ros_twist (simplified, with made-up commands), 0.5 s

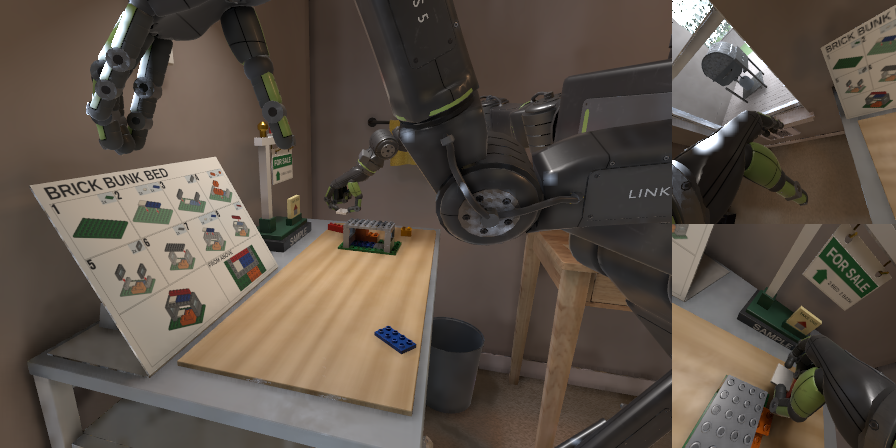R 393 -582 93, 2 1 -100, 88 -48 2, 15, tips 18 25 107, 17 67 108, 6 44 68, -10 41 60, -21 40 54. L 582 135 337, 0 0 -100, -100 0 0, 96, tips 15 12 123, 21 -106 124, 4 -106 125, -13 -107 122, -28 -104 102. Base. Camera 510 443 348, -9 -96 -27, -100 9 0

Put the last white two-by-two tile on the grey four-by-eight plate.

right_twist: {linear: {x: -0.167, y: 0.153, z: 0.009}, angular: {x: 0.01, y: 0.00, z: 0.13}}
right_gripper: {position: 0.001}
right_thumb: {thumb_x: -0.001, thumb_y: 0.009, thumb_z: -0.003}
right_index: {index_x: 0.002, index_y: -0.007, index_z: -0.003}
right_middle: {middle_x: 0.000, middle_y: 0.002, middle_z: -0.007}
right_ring: {ring_x: 0.000, ring_y: 0.002, ring_z: -0.005}
right_little: {little_x: -0.001, little_y: 0.003, little_z: -0.004}
left_twist: {linear: {x: 0.000, y: 0.000, z: 0.000}, angular: {x: 0.00, y: 0.00, z: 0.00}}
left_gripper: {position: 0.096}
left_thumb: {thumb_x: 0.000, thumb_y: 0.000, thumb_z: 0.000}
left_index: {index_x: 0.000, index_y: 0.000, index_z: 0.000}
left_middle: {middle_x: 0.000, middle_y: 0.000, middle_z: 0.000}
left_ring: {ring_x: 0.000, ring_y: 0.000, ring_z: 0.000}
left_little: {little_x: 0.000, little_y: 0.000, little_z: 0.000}
cmd_vel: {linear: {x: 0.000, y: 0.000}, angular: {z: 0.000}}
